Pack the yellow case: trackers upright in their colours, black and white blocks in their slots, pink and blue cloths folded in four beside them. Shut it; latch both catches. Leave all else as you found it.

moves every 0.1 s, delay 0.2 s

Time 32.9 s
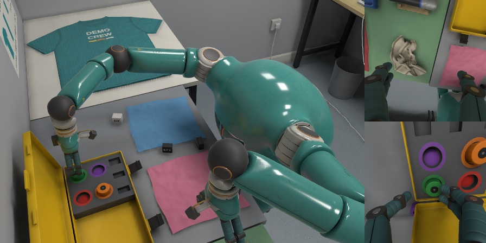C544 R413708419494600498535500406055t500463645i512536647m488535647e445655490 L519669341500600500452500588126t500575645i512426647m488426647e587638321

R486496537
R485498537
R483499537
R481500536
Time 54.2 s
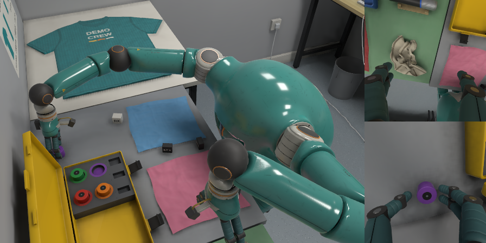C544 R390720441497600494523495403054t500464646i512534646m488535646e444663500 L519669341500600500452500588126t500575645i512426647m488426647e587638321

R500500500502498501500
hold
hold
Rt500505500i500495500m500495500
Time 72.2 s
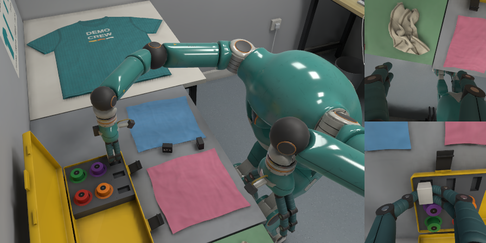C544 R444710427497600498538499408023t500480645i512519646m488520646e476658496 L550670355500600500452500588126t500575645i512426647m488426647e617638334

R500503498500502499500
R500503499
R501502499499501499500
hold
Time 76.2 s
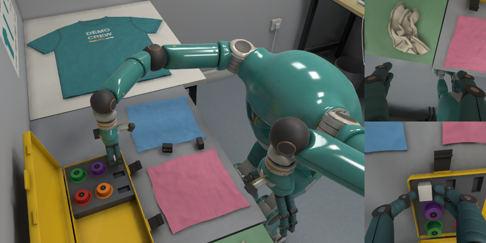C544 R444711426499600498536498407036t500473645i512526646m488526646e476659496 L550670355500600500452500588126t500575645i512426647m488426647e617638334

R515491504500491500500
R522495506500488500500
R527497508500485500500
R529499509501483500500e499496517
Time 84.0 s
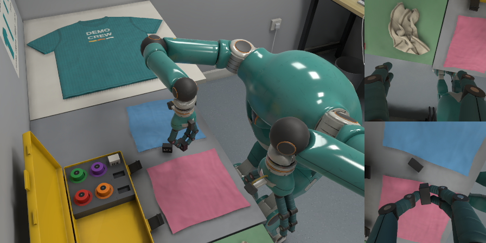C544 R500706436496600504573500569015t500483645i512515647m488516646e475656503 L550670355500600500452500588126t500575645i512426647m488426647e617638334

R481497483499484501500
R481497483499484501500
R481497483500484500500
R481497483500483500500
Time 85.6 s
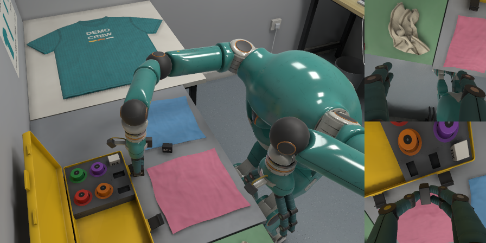C544 R465704405495600500482499598015t500483645i512515647m488516646e482658479 L550670355500600500452500588126t500575645i512426647m488426647e617638334

R484503487499487501500
R487505489499491500500
R490507492500494500500
R493508495
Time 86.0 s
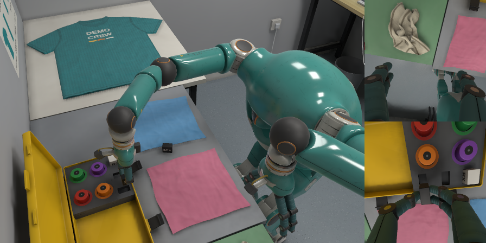C544 R458706400496600498464500593015t500483645i512515647m488516646e486659471 L550670355500600500452500588126t500575645i512426647m488426647e617638334

R496507497
R498506498
R499504499
R499502500
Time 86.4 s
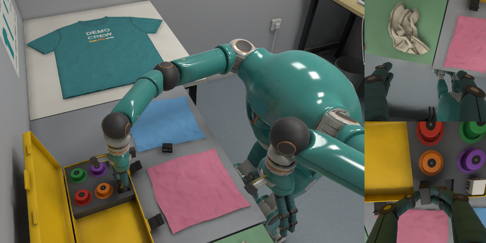C544 R456709398495600498461500592015t500483645i512515647m488516646e487660468 L550670355500600500452500588126t500575645i512426647m488426647e617638334

Rt500513495i500488495
R500500500
hold
hold
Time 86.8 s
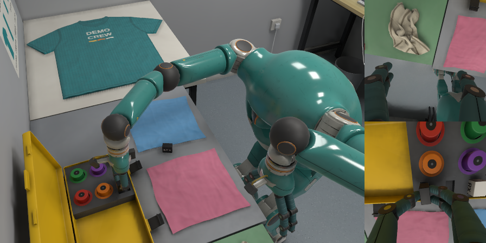C544 R456710398495600498462500592015t500483645i512514647m488516646e487660468 L550670355500600500452500588126t500575645i512426647m488426647e617638334

hold
R500501500500501500500
R500502500500502500500
R501503500501502500500
R501503500501502500500
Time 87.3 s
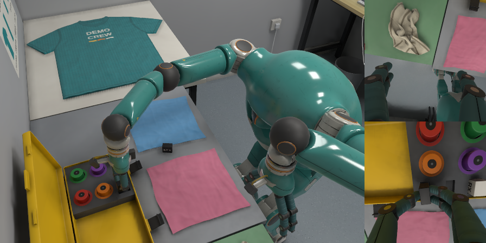C544 R456710398495600498463500593015t500483645i512514646m488516646e487661468 L550670355500600500452500588126t500575645i512426647m488426647e617638334

R500502500501502500500
R500502500500502500500
hold
hold
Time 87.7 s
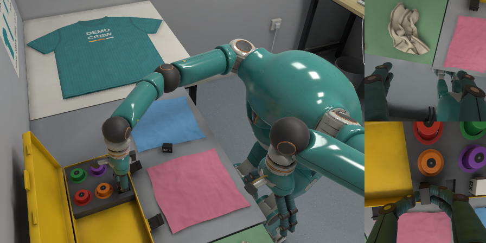C544 R456711398495600499466499594015t500483645i512514646m488516646e488661467 L550670355500600500452500588126t500575645i512426647m488426647e617638334

hold
R500501501
hold
R500502500
R500503500
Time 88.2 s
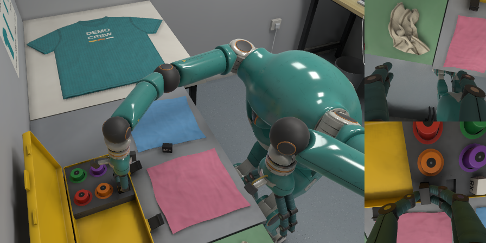C544 R456711398495600499466499594015t500483645i512514646m488516646e487661468 L550670355500600500452500588126t500575645i512426647m488426647e617638334

R500505500
R500505500
R500505500
R500504500
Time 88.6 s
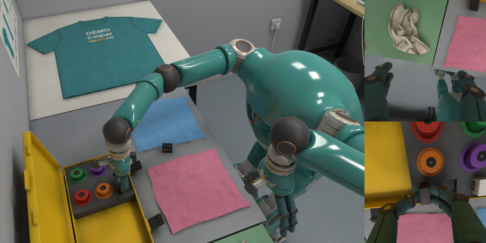C544 R456713398495600499466499594015t500483645i512514646m488516646e487662468 L550670355500600500452500588126t500575645i512426647m488426647e617638334

R500503500
R500502500
hold
hold
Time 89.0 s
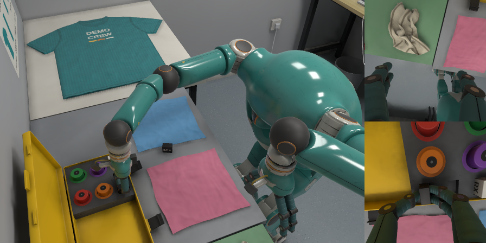C544 R456715398495600499466499594015t500483645i512514646m488516646e487663468 L550670355500600500452500588126t500575645i512426647m488426647e617638334

Rt500510496i500491496m500492497
Rt500503499i500497499m500497499
Rt500499500i500501500m500501500
Rt500498500i500502500m500502500
Rt500497500i500503500m500503500
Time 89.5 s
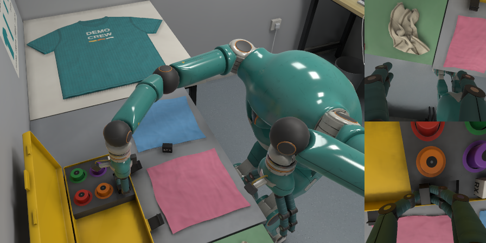C544 R456715398495600499466499594016t500482645i512515646m488516646e487663468 L550670355500600500452500588126t500575645i512426647m488426647e617638334

Rt500496500i500504500m500504500
Rt500495500i500506500m500504500
Rt500497500m500503500
Rm500502500
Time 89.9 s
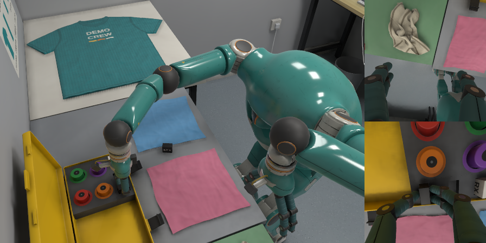C544 R456715398495600499466499594024t500478645i512519647m488520646e487663468 L550670355500600500452500588126t500575645i512426647m488426647e617638334

hold
Ri500501500
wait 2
R500499500t500497500i500503500m500504500
R500496500
R500492500m500503500
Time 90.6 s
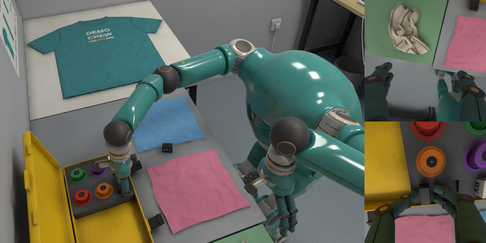C544 R456715398495600499466499594030t500476645i512523647m488523646e487663468 L550670355500600500452500588126t500575645i512426647m488426647e617638334

R500489501
R501487502500501500500
R503486504
R507489510500503499500
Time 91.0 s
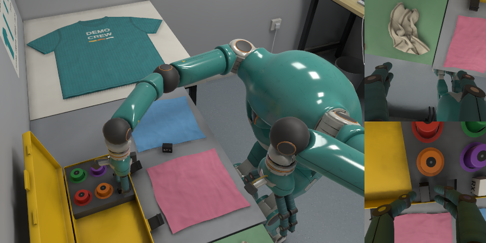C544 R456711398495600499466499594035t500473645i512526647m488526646e487661468 L550670355500600500452500588126t500575645i512426647m488426647e617638334

R512492516500504499500
R516495524500506499500
R519498529500507499500
R521499532500508499500
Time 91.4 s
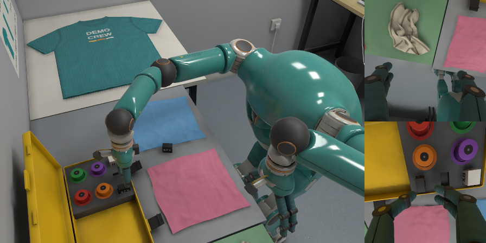C544 R460707404496600499471499596036t500473645i512526647m488526646e482659478 L550670355500600500452500588126t500575645i512426647m488426647e617638334

R523500532500508499500
R523500533500508499500
R522500533500508499500
R522499532500508499500
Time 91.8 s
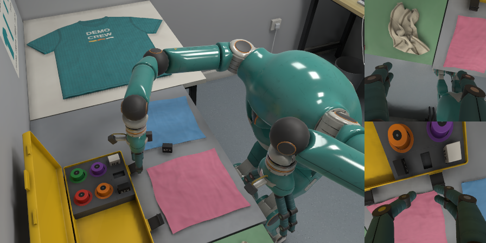C544 R469706418496600499483500599036t500473645i512526647m488526646e476660494 L550670355500600500452500588126t500575645i512426647m488426647e617638334

R522499532501508499500
R522500532501508499500
R521501530500507499500
R518504526500506499500e500496523
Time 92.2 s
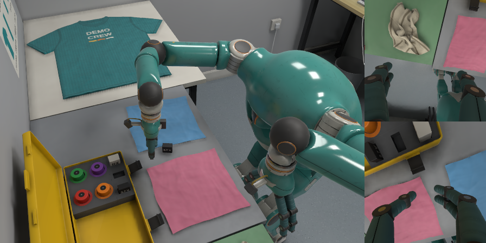C544 R479706432496600500495500600036t500473645i512526647m488526646e474660508 L550670355500600500452500588126t500575645i512426647m488426647e617638334

R514506521500505499500
R510507515500504499500
R506507510
R503506505501501500500
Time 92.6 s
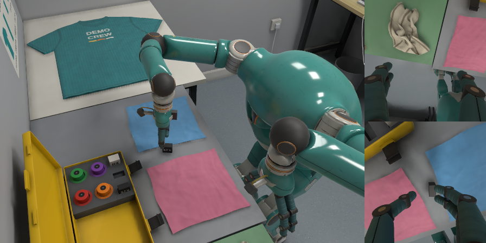C544 R486708443496600500504501600036t500473645i512526647m488526646e475659517 L550670355500600500452500588126t500575645i512426647m488426647e617638334

R501505502
R501503501
hold
hold
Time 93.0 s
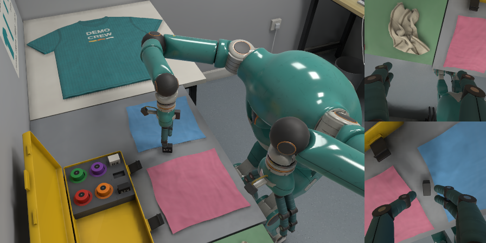C544 R487710445496600501506500600036t500473645i512526647m488526646e475660518 L550670355500600500452500588126t500575645i512426647m488426647e617638334

hold
R500501499
R500503500
R501506500500501500500
R501508500
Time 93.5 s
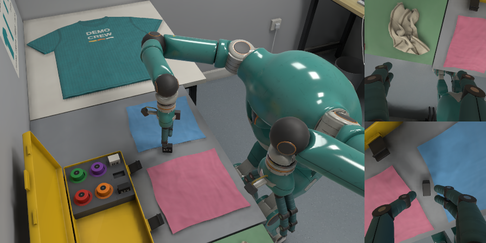C544 R488711445496600501506500600036t500473645i512526647m488526646e475660518 L550670355500600500452500588126t500575645i512426647m488426647e617638334

R501510500
R501511500
R501512500
R500511500
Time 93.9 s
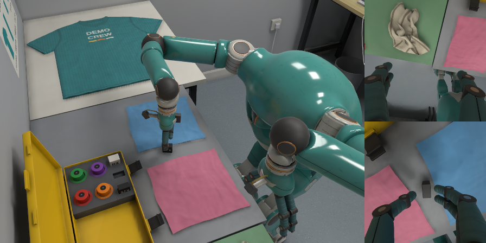C544 R488715445496600500507500600036t500473645i512526647m488526646e474663518 L550670355500600500452500588126t500575645i512426647m488426647e617638334

R500510500500501500500
R500508500
R500505501
R500503500
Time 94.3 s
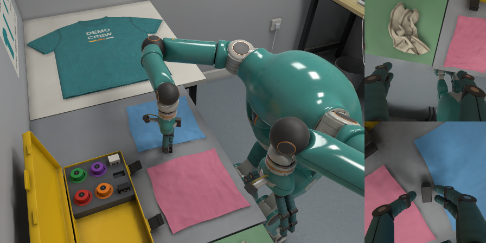C544 R488719445496600501507500600036t500473645i512526647m488526646e474665518 L550670355500600500452500588126t500575645i512426647m488426647e617638334

hold
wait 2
Rt500505500i500495500m500495500
hold
Rt500505500i500495500
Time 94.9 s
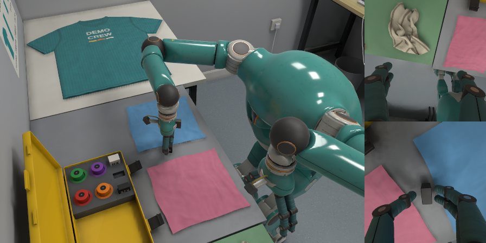C544 R488720445496600501507500600035t500473645i512526647m488526646e474665518 L550670355500600500452500588126t500575645i512426647m488426647e617638334

Rt500505500i500495500m500495500
Rt500505500i500495500m500495500
Rt500505500i500495500m500495500
Rt500505500i500495500m500495500
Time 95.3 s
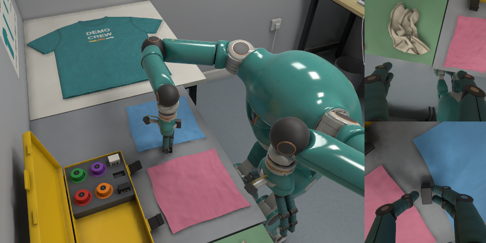C544 R488720445496600501507500600022t500480645i512519647m488520646e474665518 L550670355500600500452500588126t500575645i512426647m488426647e617638334

Rt500499500i500498500m500498500
Rt500505498i500496498m500496499
Rt500511495i500492496m500492497
Rt500516493i500489495m500489495
hold
